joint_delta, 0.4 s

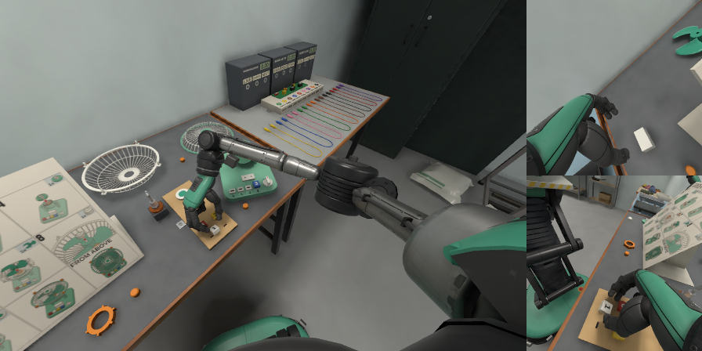R joints 66 11 -70 62 99 -93 -63, 419 17 52, -32 -19 -93, -45 89 -3, 30, tips 15 25 124, 24 70 126, 7 70 126, -10 41 66, -21 39 59. L joints 83 111 -90 72 111 -45 -22, 296 761 164, 0 0 -100, -92 -40 0, 62, tips 15 -8 124, 24 -86 126, 6 -85 125, -10 -40 66, -21 -40 59. Torso joints 274. Base. Camera 120 -25 529, 65 -23 -72, -30 -95 3

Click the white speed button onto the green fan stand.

R489508479501503522486499t500499500i500500500r500500500l500500499 L500499498498501501499501t500500500i500500500m500500500r500500500l500500500 T501 B500500500
